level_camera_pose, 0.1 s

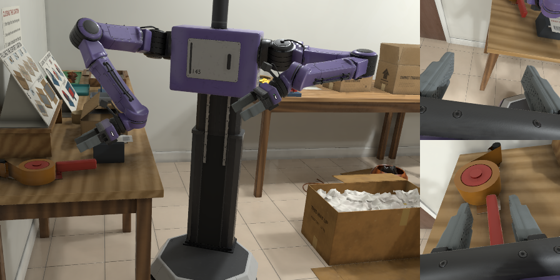R -403 487 1339, -83 43 -35, -39 0 92, 52. L 117 324 1286, -82 55 -17, -20 0 98, 94. Base. Camera 589, 2 31 95, 100 -6 0
R399622585417543465461500592052 L529581571418555483480500598094 B500500500

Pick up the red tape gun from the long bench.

R399626585417544465461500592052 L529581572418554483480500598094
